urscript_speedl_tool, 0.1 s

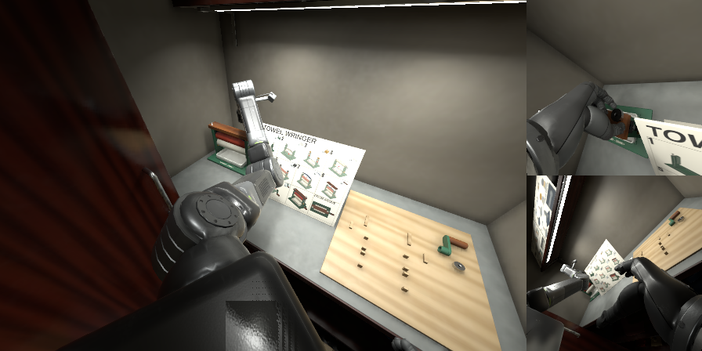R 196 409 -11, -68 -6 73, 73 -3 68, 96, tips 15 -12 123, 21 106 124, 4 106 125, -13 107 122, -28 104 102. L -58 380 751, 2 100 0, 9 0 -100, 20, tips 16 -22 125, 15 -71 126, 6 -43 74, -10 -40 66, -21 -39 59. Base. Head 63 41. Camera 591, 0 66 75, 100 0 0

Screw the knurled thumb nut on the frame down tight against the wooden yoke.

speedl(in_tool([0.000, 0.000, 0.000, 0.00, 0.00, 0.00]), a=5) # right
rq_move(0) # right
set_thumb([0.000, 0.000, 0.000]) # right
set_index([0.000, 0.000, 0.000]) # right
set_middle([0.000, 0.000, 0.000]) # right
set_ring([0.000, 0.000, 0.000]) # right
set_little([0.000, 0.000, 0.000]) # right
speedl(in_tool([0.000, 0.000, 0.000, 0.03, 0.01, -1.88]), a=5) # left
rq_move(202) # left
set_thumb([0.000, 0.000, 0.000]) # left
set_index([0.000, 0.000, 0.000]) # left
set_middle([0.000, 0.000, 0.000]) # left
set_ring([0.000, 0.000, 0.000]) # left
set_little([0.000, 0.000, 0.000]) # left
set_base([0.000, 0.000, 0.00])
set_head([0.00, 0.00])
